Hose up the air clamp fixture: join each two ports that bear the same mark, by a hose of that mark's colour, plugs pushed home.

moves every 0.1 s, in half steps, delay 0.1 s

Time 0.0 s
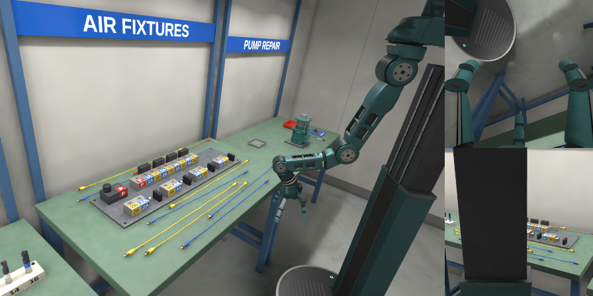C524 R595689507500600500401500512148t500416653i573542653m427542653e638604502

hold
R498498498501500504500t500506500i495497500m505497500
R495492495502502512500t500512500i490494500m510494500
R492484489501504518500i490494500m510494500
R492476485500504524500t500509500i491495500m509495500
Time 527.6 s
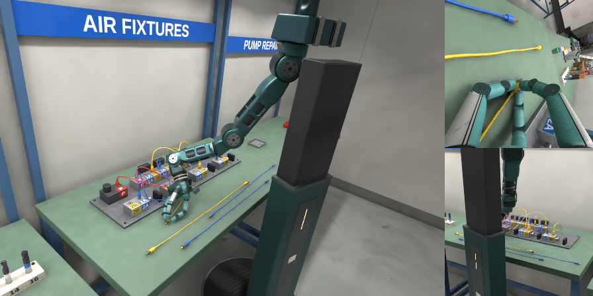C524 R468679465477556420409459498007t500486651i507504649m488507651e523607516

R500494502t500506497i498499499
R500482502t500505498i501500501m507496497
R500472500t500502499i504502503m503498498
R502464500t500501500i505503503m502498499
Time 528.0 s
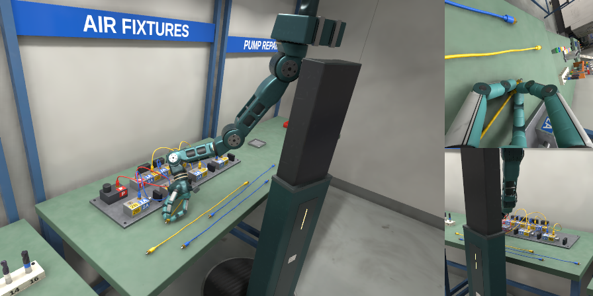C524 R468677466477556421409459498005t500486651i503502647m488507651e524607516

R502464500
R500470500t500502499
R500480500t500503499
R500490500
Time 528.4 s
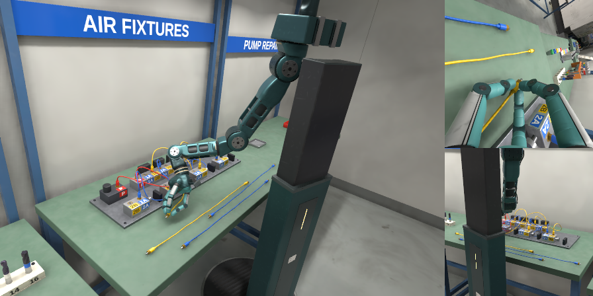C524 R468670466477556421409459498009t500485652i508505650m487507652e528609516

hold
hold
R508482497499498506500
R519464493500498514500
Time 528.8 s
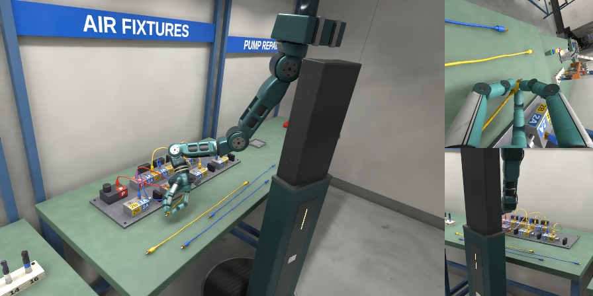C524 R468669466477556421409459498009t500485652i508505650m487507652e529610516

R541446488502494524500
R561434487503490532500t500503499i499500500m504497498
R574428493507482546500
R575430501512472557500t500504498i498499499m505496497
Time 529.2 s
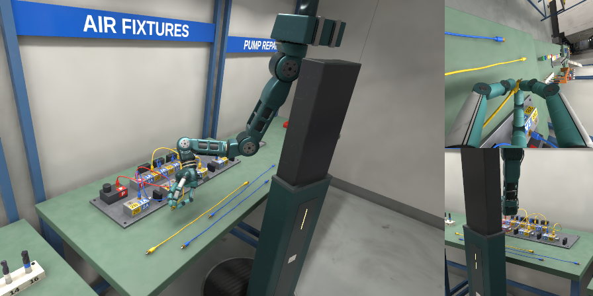C524 R476659464471553420416445494009t500485652i508505650m487507652e543615517

R561446515519464562500t500505498i497498499m506496497
R541464528525458559500t500506497i496498498m507495496
R524478539530454554500t500507497i496498498m508495496
R515486544536452549500i496498497m509494495
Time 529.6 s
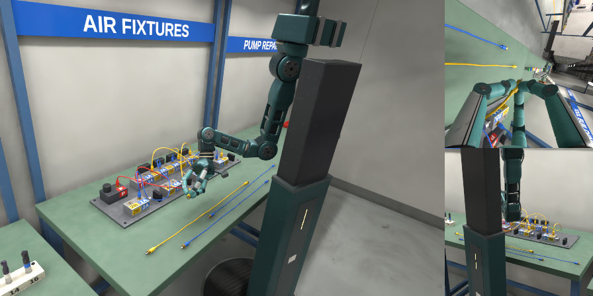C524 R488647467469551419450419469006t500486652i505503649m488507652e561617519

R508492551539448545500i497499498m509494495
R502494556542446538500t500507497
R497494563545446534500i499500500
R496494567547446530500
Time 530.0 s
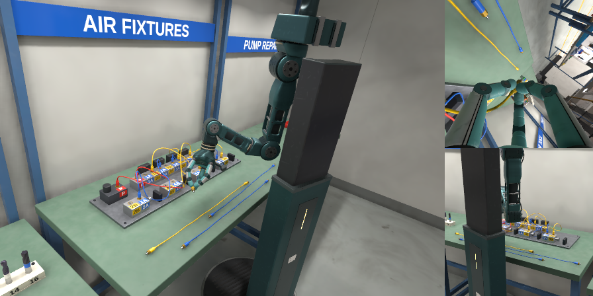C524 R490646477480563425495423437004t500486652i503502647m488507651e563617519

R492494572550446523500
R491494578553446516500
R492496584555446506500
R493500590558448496500
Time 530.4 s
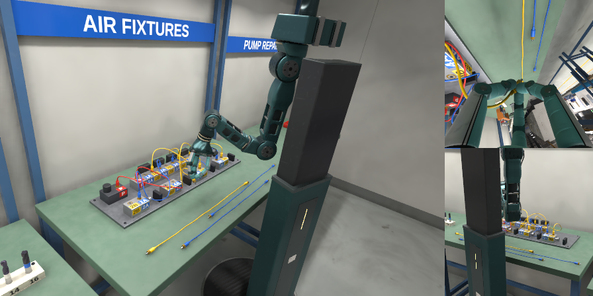C524 R489645493492584446535451420004t500486652i503502647m488507651e558617519

R492516600558456483500
R494534608555468474500
R495552606546478471500
R498566595537486474500
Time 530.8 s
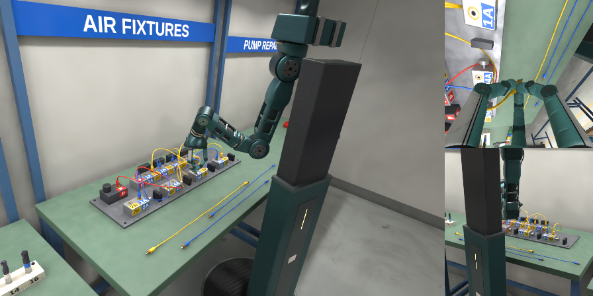C524 R488648515513598483557479421004t500486652i503502647m488507651e550616518

R499570565524494482500
R501568534513498490500
R500554512m508494495
R498538502502500500500m508494495
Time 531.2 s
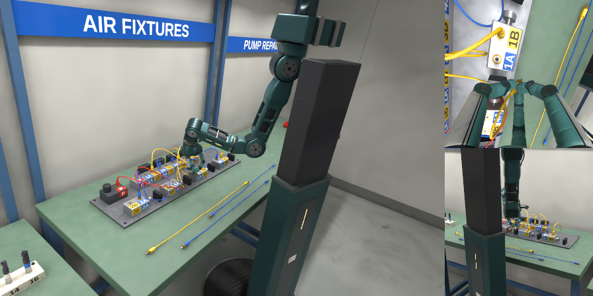C524 R488661530527596503560485421004t500486652i503502647m488507651e548616518

R496520499t500506497i501500501m507495496
R496510499t500505498i503501502m505496498
Rm505495498
Rt500504498i503502501m503496498
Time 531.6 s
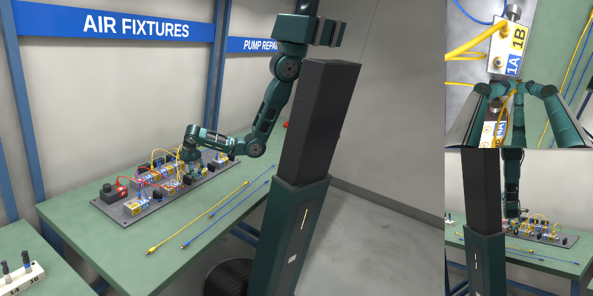C524 R487667530527596504560486421005t500486652i504502648m488507652e548616518

Rt500503498i503502501m502497498
Rm502497498
Rt500503499m503497498
Rm503496498
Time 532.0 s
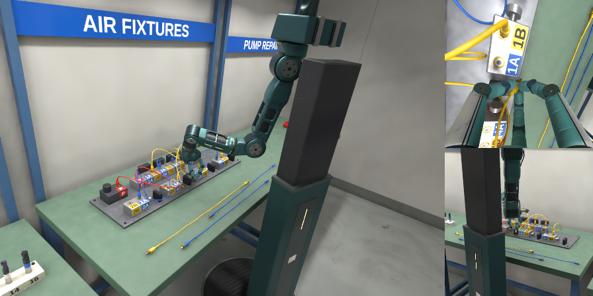C524 R487667530527596504560486421008t500486651i507504650m487507652e548616518

Rm503496498
Rm503496498
Rt500503499m502497499
R498502498t500502499m502497499
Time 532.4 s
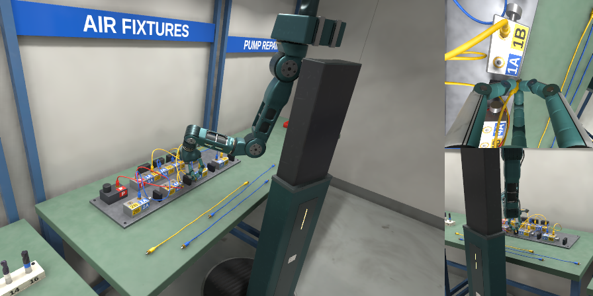C524 R487667530527596504560486421008t500486652i508504650m487507652e548616518

R496504499502498500500m502497499
R496506499m502497499
R494506499m502497499
R492508499m502497499
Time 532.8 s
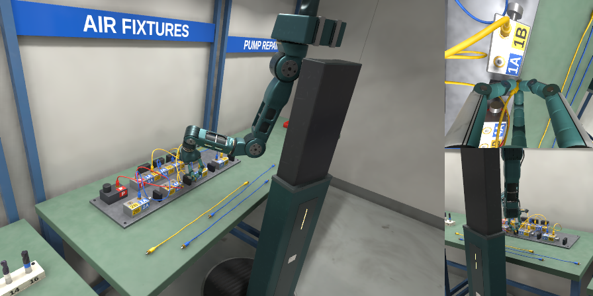C524 R487668530527596505561486422008t500486652i508504650m487507652e547616518

R490508499i501501501m502497499
R490508499m502498499
R492506499m502498499
Rt500501500m503498499
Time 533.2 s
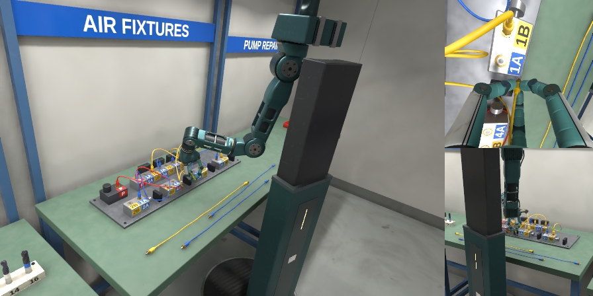C524 R486669530527596505561486422010t500486652i509505651m487508652e546615518

hold
hold
R498500500
hold
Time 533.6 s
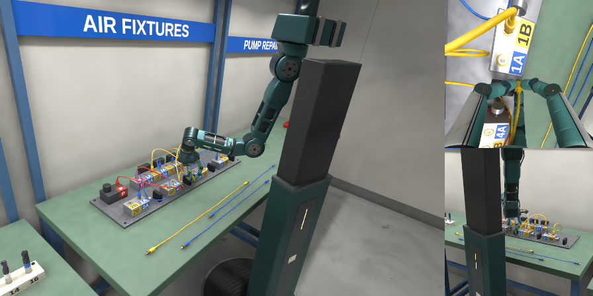C524 R485669530527596505561487422010t500486652i511506652m487507652e546615518

hold
hold
hold
Rt500508496i489493494m512493493
